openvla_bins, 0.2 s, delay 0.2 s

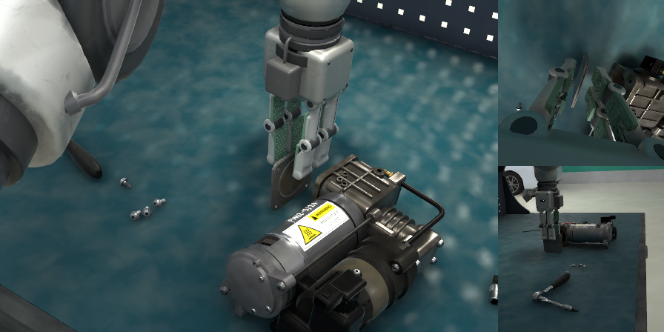R 57 -19 861, -4 79 62, 74 44 -51, 26. Camera 576, 3 -80 -61

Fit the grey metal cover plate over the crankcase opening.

128 137 135 128 128 128 59
